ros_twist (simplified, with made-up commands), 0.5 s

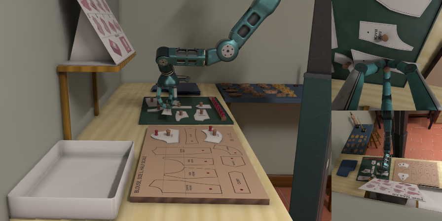R 497 166 62, 1 1 -100, -24 97 0, 8, tips 0 -12 152, 10 6 152, -12 7 152. Base. Camera -304 1450 455, 52 -81 -27, -84 -54 0

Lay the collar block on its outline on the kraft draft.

twist: {linear: {x: 0.014, y: 0.193, z: 0.061}, angular: {x: 0.23, y: -0.19, z: -0.80}}
gripper: {position: 0.000}
thumb: {thumb_x: 0.000, thumb_y: 0.000, thumb_z: 0.000}
index: {index_x: 0.000, index_y: 0.000, index_z: 0.000}
middle: {middle_x: 0.000, middle_y: 0.000, middle_z: 0.000}
cmd_vel: {linear: {x: 0.000, y: 0.000}, angular: {z: 0.000}}
